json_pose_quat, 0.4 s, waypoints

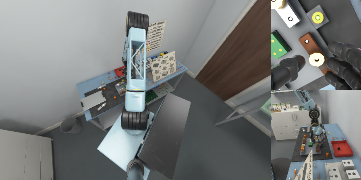R 453 -508 96, 0 0 -100, 41 -91 0, 36, tips 0 -31 176, 30 28 178, 0 29 178, -30 28 178. Base. Camera -24 140 968, 28 -50 -82, -87 -49 0
{"arm": {"position": [0.453, -0.508, 0.096], "rotation": [0.000, -0.977, -0.211, -0.002], "gripper": 0.036, "thumb": [0.000, -0.031, 0.176], "index": [0.030, 0.028, 0.178], "middle": [0.000, 0.029, 0.178], "ring": [-0.030, 0.028, 0.178]}, "base": [0.000, 0.000, 0.000]}

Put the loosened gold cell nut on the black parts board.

{"arm": {"position": [0.454, -0.508, 0.097], "rotation": [-0.001, -0.966, 0.257, 0.000], "gripper": 0.037, "thumb": [0.000, -0.032, 0.176], "middle": [0.000, 0.030, 0.178]}}
